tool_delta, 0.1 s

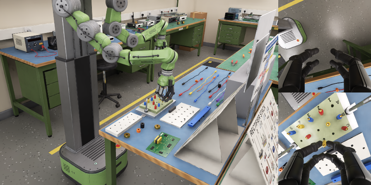R 162 598 1181, -1 100 0, 91 1 40, 7, tips 19 -12 146, 18 11 145, -18 6 144, -18 -6 143. L 190 551 1851, 0 100 0, 84 0 55, 30, tips 18 23 146, 18 -23 147, -18 -23 147, -18 23 147. Base. Camera 1472, 1 43 90, 100 -3 0

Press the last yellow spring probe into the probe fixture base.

R500500507499500500493t500511495i500484493m500490495r500510495 L500500500500500500501t500500501i500500500m500500500r500500500 B500500500
